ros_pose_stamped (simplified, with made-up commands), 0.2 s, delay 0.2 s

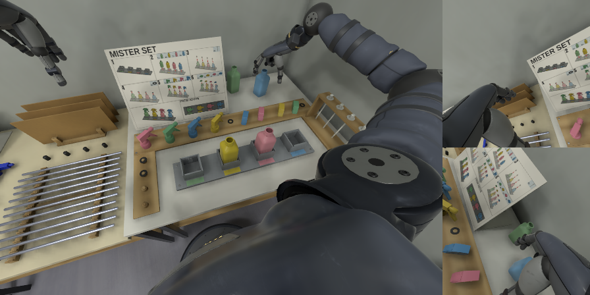R 521 -506 161, -4 -1 -100, 93 36 -4, 92, tips 15 -7 124, 24 101 126, 6 100 125, -10 41 66, -22 39 59. L 601 95 334, 0 0 -100, -100 0 0, 96, tips 15 12 123, 21 -106 124, 4 -106 125, -13 -107 122, -28 -104 102. Base. Head -31 56. Camera 111 -37 527, 48 -29 -83, -52 -85 0
right_pose: {position: {x: 0.5208, y: -0.5063, z: 0.1611}, orientation: {x: -0.565, y: -0.825, z: 0.015, w: 0.017}}
right_gripper: {position: 0.0924}
right_thumb: {thumb_x: 0.0153, thumb_y: -0.0070, thumb_z: 0.1241}
right_index: {index_x: 0.0242, index_y: 0.1006, index_z: 0.1255}
right_middle: {middle_x: 0.0060, middle_y: 0.1003, middle_z: 0.1254}
right_ring: {ring_x: -0.0100, ring_y: 0.0406, ring_z: 0.0656}
right_little: {little_x: -0.0217, little_y: 0.0387, little_z: 0.0591}
left_pose: {position: {x: 0.6013, y: 0.0955, z: 0.3339}, orientation: {x: -0.707, y: 0.707, z: 0.000, w: 0.000}}
left_gripper: {position: 0.0960}
left_thumb: {thumb_x: 0.0151, thumb_y: 0.0120, thumb_z: 0.1231}
left_index: {index_x: 0.0211, index_y: -0.1057, index_z: 0.1242}
left_middle: {middle_x: 0.0040, middle_y: -0.1062, middle_z: 0.1253}
left_ring: {ring_x: -0.0125, ring_y: -0.1069, ring_z: 0.1215}
left_little: {little_x: -0.0281, little_y: -0.1044, little_z: 0.1022}
base: {forward: 0.0000, left: 0.0000, turn_left: 0.000}
head: {pan: -0.547, tilt: 0.980}

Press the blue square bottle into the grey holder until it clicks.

right_pose: {position: {x: 0.5818, y: -0.5535, z: 0.1681}, orientation: {x: -0.667, y: -0.741, z: 0.059, w: 0.052}}
right_gripper: {position: 0.0925}
right_thumb: {thumb_x: 0.0154, thumb_y: -0.0069, thumb_z: 0.1242}
right_middle: {middle_x: 0.0060, middle_y: 0.1005, middle_z: 0.1254}
right_ring: {ring_x: -0.0100, ring_y: 0.0406, ring_z: 0.0648}
right_little: {little_x: -0.0215, little_y: 0.0388, little_z: 0.0592}
left_pose: {position: {x: 0.6015, y: 0.0956, z: 0.3336}, orientation: {x: -0.707, y: 0.707, z: 0.000, w: 0.000}}
